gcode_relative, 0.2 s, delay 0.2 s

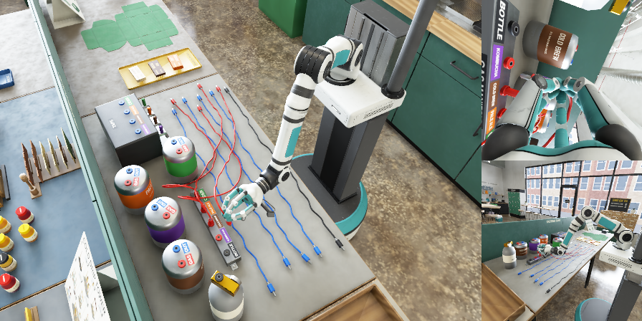R 733 297 155, 96 24 -14, 26 -56 79, 7, tips 0 -11 146, 5 -2 144, 8 8 145, -8 10 146, -12 -2 144. Base. Camera 1008 910 1285, -30 -56 -78, -88 47 0

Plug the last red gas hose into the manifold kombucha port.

G91 G1 X11.4 Y0.9 Z-7.6 A-1.1 B-2.0 C-0.5 S10.2
